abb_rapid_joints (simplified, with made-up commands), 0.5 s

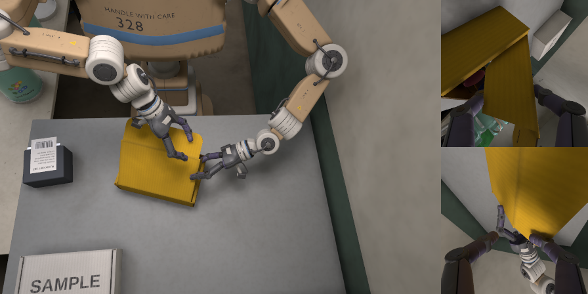R joints 110 4 -101 100 -49 -9 19, 423 76 245, 35 49 -80, -93 27 -24, 48, tips 0 -34 146, 0 31 146. L joints 70 46 -97 89 -12 24 -77, 462 100 138, 21 -89 -40, 73 -13 67, 47, tips 0 34 145, 0 -30 145. Torso joints 507. Base. Camera 690 76 960, -34 12 -93, 8 99 10
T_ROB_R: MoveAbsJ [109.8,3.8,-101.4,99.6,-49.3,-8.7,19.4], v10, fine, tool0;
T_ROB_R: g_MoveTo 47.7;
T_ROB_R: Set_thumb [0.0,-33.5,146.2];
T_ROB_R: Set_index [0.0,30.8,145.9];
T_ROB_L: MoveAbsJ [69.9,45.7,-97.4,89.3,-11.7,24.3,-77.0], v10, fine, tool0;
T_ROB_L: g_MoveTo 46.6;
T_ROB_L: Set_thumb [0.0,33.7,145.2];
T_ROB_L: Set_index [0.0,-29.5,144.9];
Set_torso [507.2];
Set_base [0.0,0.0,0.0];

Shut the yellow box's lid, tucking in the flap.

T_ROB_R: MoveAbsJ [100.4,3.7,-107.1,95.0,-42.6,-14.2,11.3], v150, fine, tool0;
T_ROB_R: g_MoveTo 49.2;
T_ROB_R: Set_thumb [0.0,-32.5,146.2];
T_ROB_R: Set_index [0.0,31.8,147.2];
T_ROB_L: MoveAbsJ [70.5,45.4,-97.5,89.0,-12.4,24.6,-76.9], v10, fine, tool0;
T_ROB_L: g_MoveTo 31.6;
T_ROB_L: Set_thumb [0.0,15.7,140.7];
T_ROB_L: Set_index [0.0,-10.4,140.8];
Set_base [0.1,0.0,0.0];
